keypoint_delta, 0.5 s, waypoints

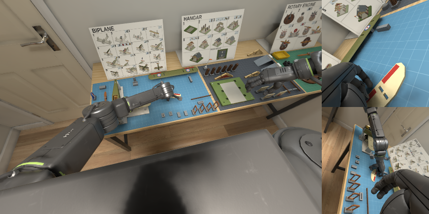R 383 379 275, 0 100 0, -95 0 30, 50, tips 13 8 104, 20 70 105, 5 70 105, -8 34 55, -18 33 50. L 58 626 419, 0 100 0, -27 0 -96, 29, tips 13 -11 91, 13 -68 92, 6 -36 62, -8 -33 55, -18 -33 50. Base. Head -12 62. Camera 1424, 0 88 47, 100 0 0

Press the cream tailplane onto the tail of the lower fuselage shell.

R500500501504500497496501500t500500500i500500500m500500500r500500499l500500500 L500502500502500508497500492t501494500i501507500m500500499r500500499l500500500 B500500500
